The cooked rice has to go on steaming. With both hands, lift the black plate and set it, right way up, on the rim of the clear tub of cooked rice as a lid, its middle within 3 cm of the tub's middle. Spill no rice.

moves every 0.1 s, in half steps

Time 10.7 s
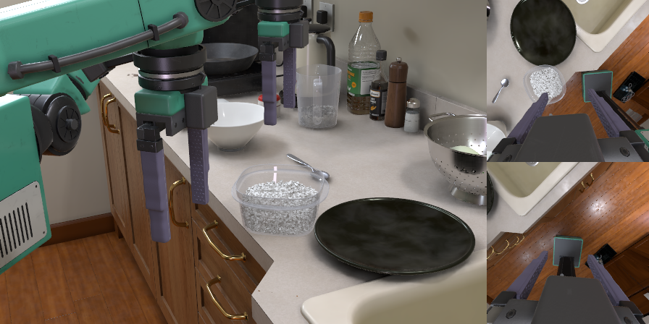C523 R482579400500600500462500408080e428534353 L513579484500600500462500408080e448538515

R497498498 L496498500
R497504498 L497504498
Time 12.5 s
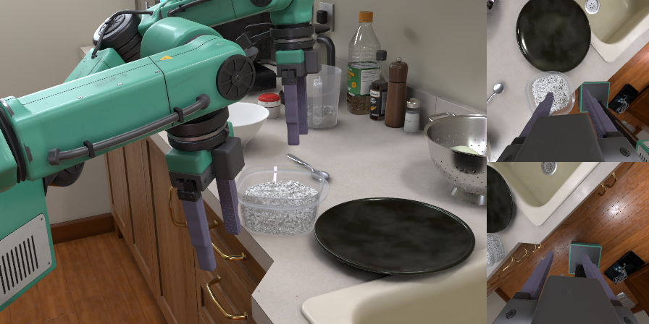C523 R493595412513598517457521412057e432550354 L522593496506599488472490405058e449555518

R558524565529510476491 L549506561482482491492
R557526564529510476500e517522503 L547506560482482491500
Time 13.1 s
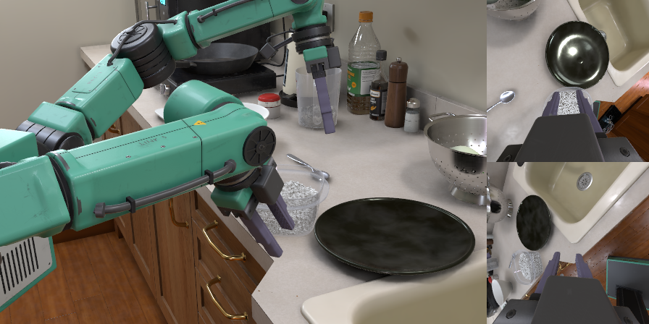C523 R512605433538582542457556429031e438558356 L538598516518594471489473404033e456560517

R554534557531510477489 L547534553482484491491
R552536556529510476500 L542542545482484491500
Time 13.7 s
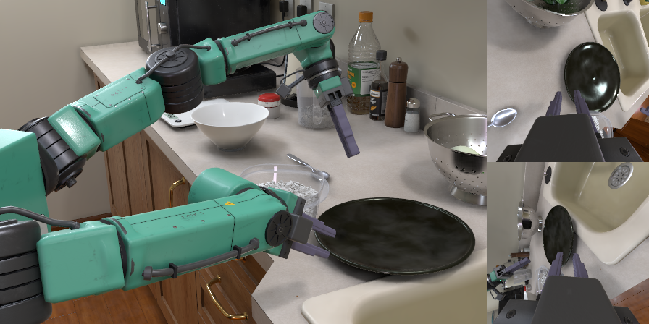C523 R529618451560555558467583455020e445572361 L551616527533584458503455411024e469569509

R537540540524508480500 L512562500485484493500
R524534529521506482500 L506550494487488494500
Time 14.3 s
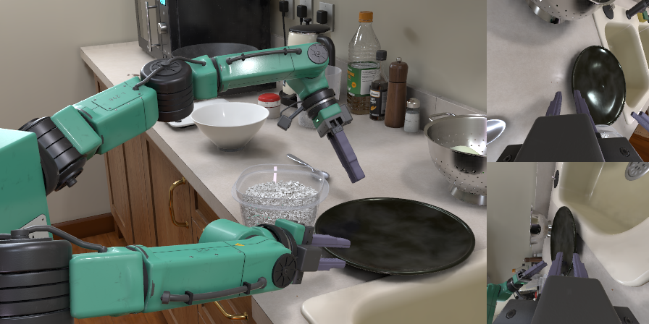C523 R535625457568540561474591468020e448579368 L553627527540579454508447416024e465575516

hold
R496498500 L495498497
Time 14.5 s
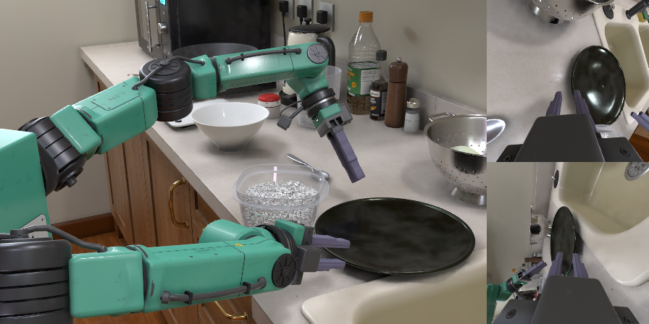C523 R535625457568540561474591468020e448579368 L553626527540579454508447416024e464575516

hold
R501506503 L498504492
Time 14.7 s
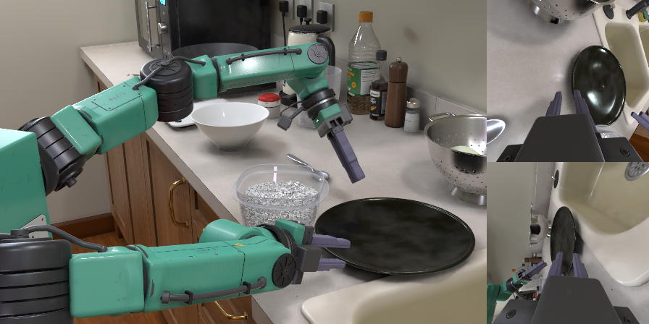C523 R535625457568540561474591468020e448579368 L553627527540579454508447416024e465575516

R509524513501500498500 L503518476
R517534522 L506528464
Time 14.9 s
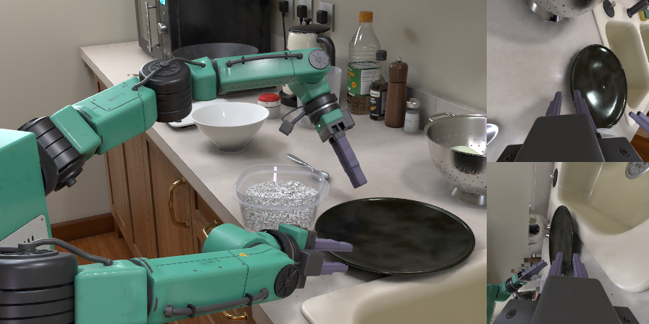C523 R536629459568540561475591468020e448583370 L554629524540579454508447416024e464576516

R522530528 L510528461
R523520527 L508522465
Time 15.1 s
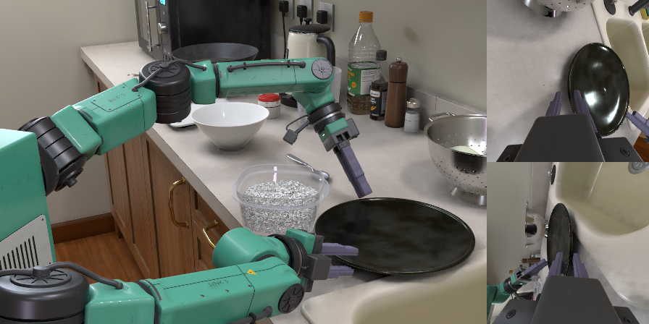C523 R539632462568540561475591468020e449592374 L556633520540579454508447416024e464576517

R519512522 L505516470
R512506515 L502508478
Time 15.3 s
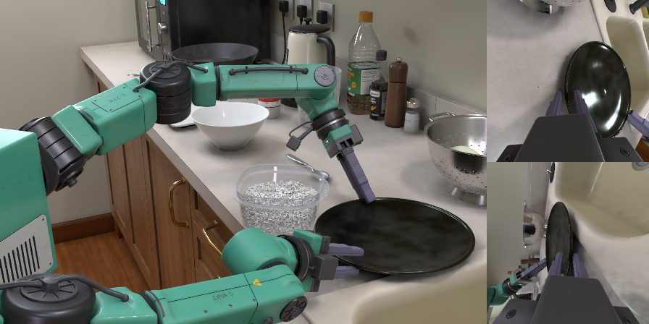C523 R542633464568540561475591468020e448597378 L557635517540579454508447416024e464577517

hold
hold
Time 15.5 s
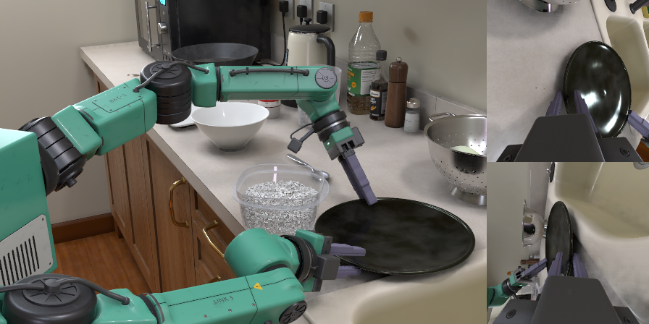C523 R542634465568540561475591468020e448599380 L557635517540579454508447416024e464577517

hold
R497496498500500500480 L495496497501500498476
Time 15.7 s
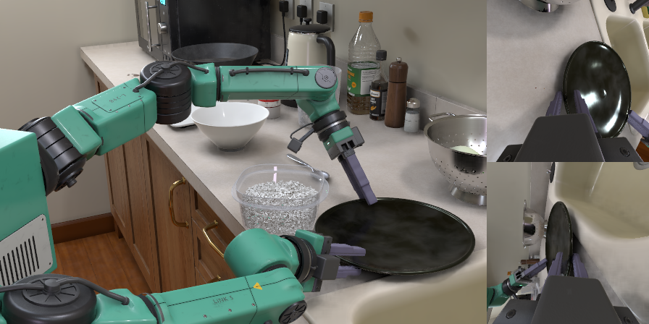C523 R542633465568540561475591468020e448599380 L557635517540579454508447416024e464577517

hold
hold
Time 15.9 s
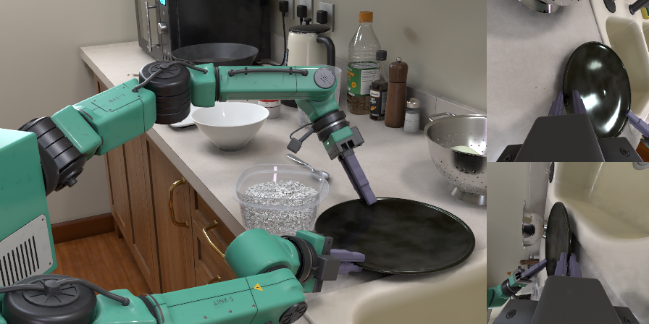C523 R543634465568540561475591468004e448599380 L557635517541579454508447416017e463577517

hold
hold
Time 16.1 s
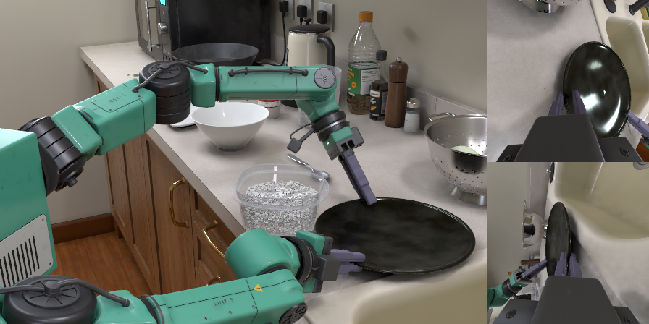C523 R543634465568540561475592469004e447599380 L557635517541579454509446416017e463577517

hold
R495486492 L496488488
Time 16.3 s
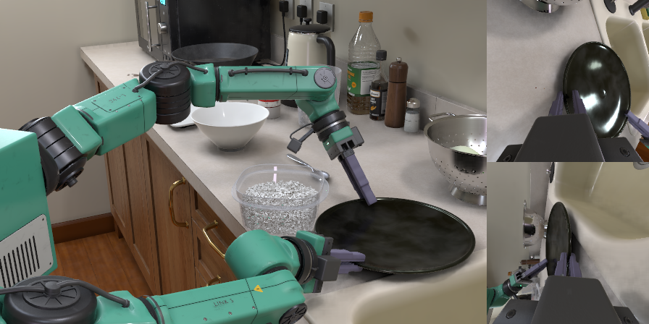C523 R543634464568540561475592469004e447599380 L557635517541579454509446416017e463577517

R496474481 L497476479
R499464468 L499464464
